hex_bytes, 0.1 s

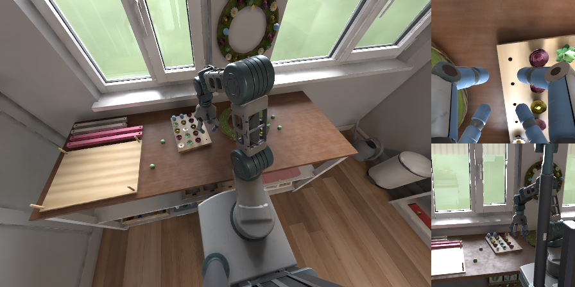R -47 610 540, 1 100 0, -84 1 54, 62, tips 0 -40 157, 40 0 158, 0 41 158, -41 0 157. Base. Camera 1490, 0 82 57, 100 0 0

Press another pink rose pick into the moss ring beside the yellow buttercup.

87D8ED81B8068017A59C2800800800800800800800800800800800800800800800
